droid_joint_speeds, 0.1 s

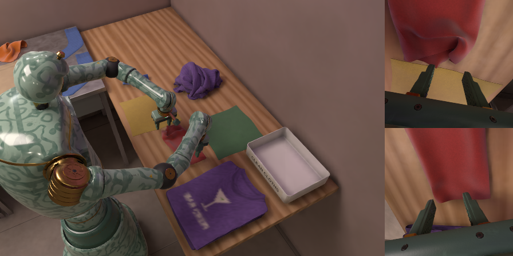R joints 65 7 -59 56 105 -129 -3, 520 -86 847, -25 -1 -97, 97 1 -25, 50. L joints 78 23 -94 83 108 -110 10, 483 146 842, -8 21 -97, -100 -4 8, 50. Torso joints 335. Base. Camera 198 -813 1984, 27 58 -77, 89 -45 -3

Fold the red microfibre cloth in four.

[0.02, 0.35, -0.07, 0.80, 0.12, -0.13, 0.48, 0.55, 0.11, 0.32, 0.15, 0.37, 0.03, 0.09, -0.05, 0.54, 0.000, 0.000, 0.000, 0.00]
